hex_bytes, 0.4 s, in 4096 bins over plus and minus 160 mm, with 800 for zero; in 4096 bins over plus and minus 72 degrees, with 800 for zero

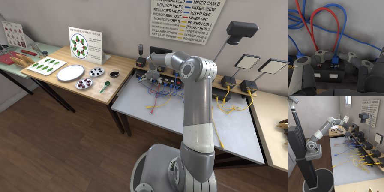R 86 678 681, 6 99 13, -94 1 35, 13, tips 0 -19 158, 30 130 151, 0 17 160, -30 125 157. Base. Head 16 52. Camera 701, 0 79 62, 100 0 0

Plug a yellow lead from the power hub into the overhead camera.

8B68046CC800800800EC1800800800800791874800800800800800800800800800800800
